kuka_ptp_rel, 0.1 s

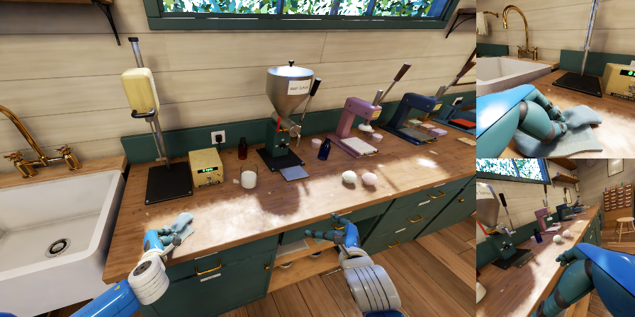R joints -13 17 -10 134 -10 -57 96, 511 -215 970, 69 49 -53, 58 -82 0, 96, tips 15 -12 123, 21 106 124, 4 106 125. L joints -7 45 -31 125 -26 -71 134, 489 282 877, 70 -23 -68, -38 -92 -8, 7, tips 16 -34 124, 21 -49 125, 5 -63 121. Torso joints 666. Base. Head 6 36. Camera 137 10 1474, 81 8 -58, 10 -99 0

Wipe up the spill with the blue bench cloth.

R: PTP_REL {A1 0.05, A2 0.02, A3 0.02, A4 0.06, A5 0.04, A6 -0.12, A7 -0.02}
L: PTP_REL {A1 1.85, A2 -2.02, A3 -1.18, A4 -0.77, A5 -0.63, A6 -1.58, A7 -0.83}
L: GRIP(0.0)
